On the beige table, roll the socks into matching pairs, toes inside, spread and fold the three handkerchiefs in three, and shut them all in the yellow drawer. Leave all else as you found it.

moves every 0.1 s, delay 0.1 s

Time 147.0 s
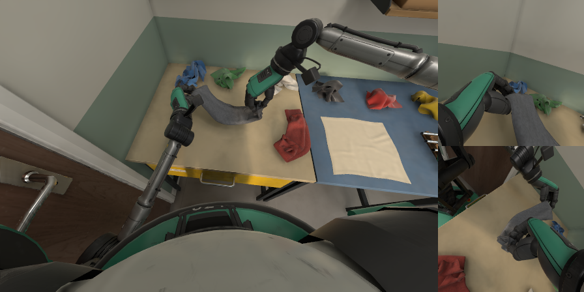C562 R538594338526597502404526494000t515545622i520559626m504558625r487552622l472554609e612539287 L479598358543552574568536436000t516458623i521442625m503444625r487449622l472446609e442601231 E492557

L501502491502512524500e509501485
L498500491503511524500e508500486
L496499491504510523500e507500486
L494498491504508522500e506499487
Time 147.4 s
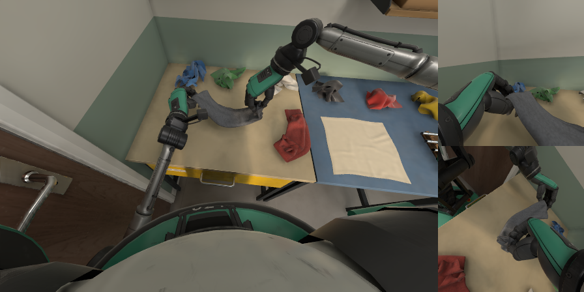C562 R538594338526597502404526494000t515545622i521559626m504558625r487552622l472554609e612539287 L479599354535563569541556428000t516458623i521442625m504444625r487449622l472446609e446602225 E492557

L492498491504507520500e505499488
L491496492505506519500e504499489
L489496493505505517500l500501500e503500489
L488496494504504515500t502473486e503499490
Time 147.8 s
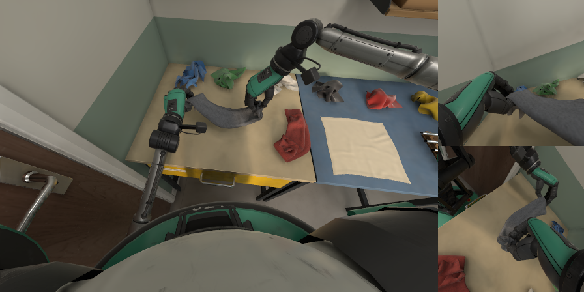C562 R538594338526597502404526494000t515545622i520559626m504558625r487552622l472554609e612539287 L475598351523567570516568429000t517458623i521442625m504444625r487449622l472446609e448601220 E492557

L488496494504502513500e503499491
L489496495503501511500e503499492
L490497495502501508500e503499494
L492496497502501506500e503499495
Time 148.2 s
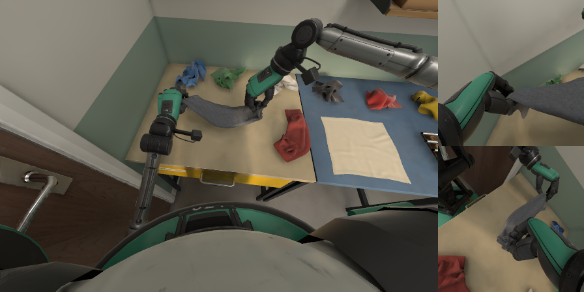C562 R538594338526597502404526494000t515545622i521559626m504558625r487552622l472554609e612539287 L471596348514567573502573432000t517458623i521442625m504444625r487449622l472447609e449601216 E492557

L494498498501500504500
hold
hold
hold
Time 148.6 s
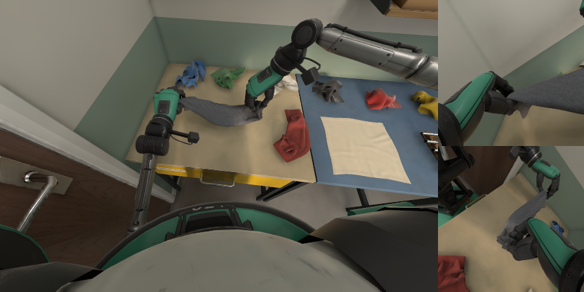C562 R538594338526597502404526494000t515545622i520559626m504558625r487552622l472554609e612539287 L469596348511567574498574433000t517458623i521442625m504445625r487449622l472447609e450601215 E492557

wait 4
R499507490500500499500 L499506492
R498513480500499498500 L497512485500500501500
R498517476500499497500 L496515482
R498515478500499497500 L497514485501501501500
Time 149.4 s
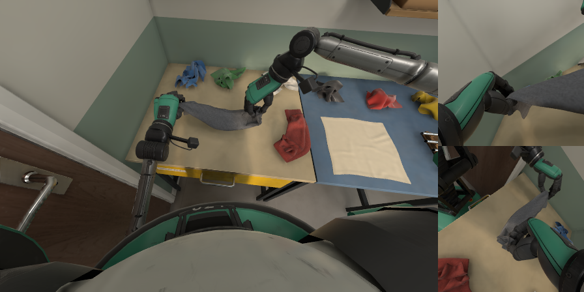C562 R537597333527596502404527494000t515545622i520559626m504558625r487552622l472554609e613539286 L468599344510567574498574433000t517458623i521442625m504445625r487449622l472447609e450600211 E492557

R498516481500499498500 L498515488
R498515484500499498500 L498515490
R498514487500499498500 L498513492
R499513488500499497500e499500501 L499512494500500501500
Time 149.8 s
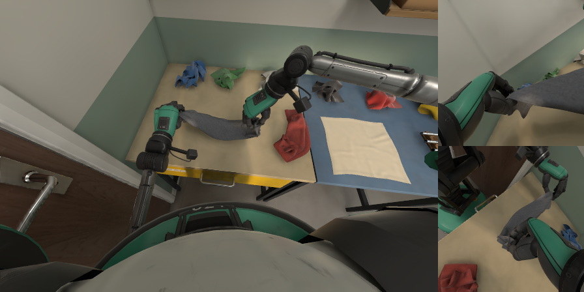C562 R537604326531595503405531493000t515545622i520559626m504558625r487552622l472554609e614541284 L467605339511567574497575433000t517458623i521442625m504445625r487449622l472447609e448599205 E492557

R499513492500499497500 L499512496
R499511496 L499511498
R500511499500499498500 L500510501499500501500
R501511502500499497500 L501508505499501501500
